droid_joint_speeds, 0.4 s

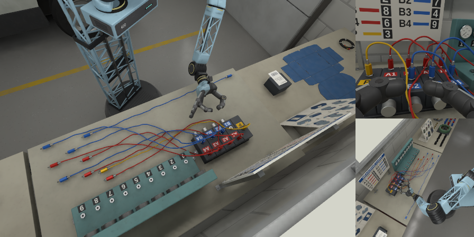R joints -39 78 -29 113 -116 64 -69, 762 -83 130, 77 -64 -5, -64 -77 -2, 23, tips 0 -24 158, 30 124 157, 0 22 160, -30 126 155. Torso joints 721. Base. Camera 796 -588 907, -19 40 -89, 84 54 6

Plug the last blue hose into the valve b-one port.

[-0.02, -0.35, 0.26, -0.06, 0.69, -0.23, -0.33, 0.85, 0.000, 0.000, 0.000, 0.000, 0.000, 0.000, 0.000, 0.000, 0.000, 0.000, 0.000, 0.000, 0.000, 0.000, 0.000, 0.000]
